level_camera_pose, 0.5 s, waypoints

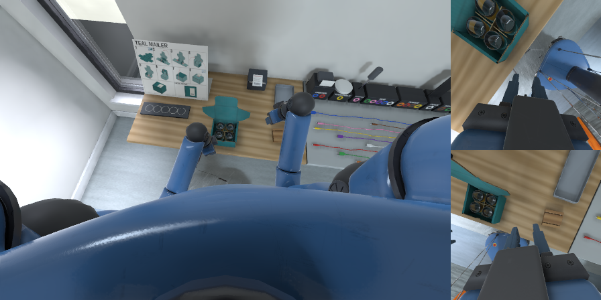R 206 636 400, -12 93 34, 93 -1 37, 30. L -67 742 301, 14 98 12, 33 7 -94, 30. Base. Camera 1667, 0 93 37, 100 0 0
R552659350488593534593499537030 L483686325514598512533507406030 B500500500

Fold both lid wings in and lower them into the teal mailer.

R534664370469593520554500584030 L478674355522597514524508403030
